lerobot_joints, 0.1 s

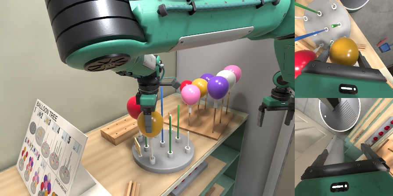R joints -35 -6 -28 137 -21 -106 45, 202 -99 121, 0 0 -100, 50 87 0, 110. L joints 78 88 -104 128 -108 69 -85, 371 428 223, 1 0 -100, -78 63 -1, 83. Torso joints 880. Base. Camera -136 722 569, 80 -45 -39, -51 -86 -5
{"right_j1.pos": -35.4, "right_j2.pos": -5.6, "right_j3.pos": -28.4, "right_j4.pos": 137.2, "right_j5.pos": -21.1, "right_j6.pos": -105.7, "right_j7.pos": 45.1, "right_grip.pos": 100, "left_j1.pos": 77.6, "left_j2.pos": 87.6, "left_j3.pos": -104.4, "left_j4.pos": 127.6, "left_j5.pos": -108.0, "left_j6.pos": 68.9, "left_j7.pos": -85.4, "left_grip.pos": 75, "t1.pos": 880.1, "forward.pos": 0.0, "left.pos": 0.0, "turn_left.pos": 0.0}

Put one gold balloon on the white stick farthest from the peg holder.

{"right_j1.pos": -35.4, "right_j2.pos": -5.6, "right_j3.pos": -28.4, "right_j4.pos": 137.2, "right_j5.pos": -21.1, "right_j6.pos": -105.8, "right_j7.pos": 45.1, "right_grip.pos": 100, "left_j1.pos": 77.0, "left_j2.pos": 87.3, "left_j3.pos": -104.7, "left_j4.pos": 127.2, "left_j5.pos": -108.6, "left_j6.pos": 68.1, "left_j7.pos": -85.1, "left_grip.pos": 73, "t1.pos": 880.1, "forward.pos": 0.0, "left.pos": 0.0, "turn_left.pos": 0.0}
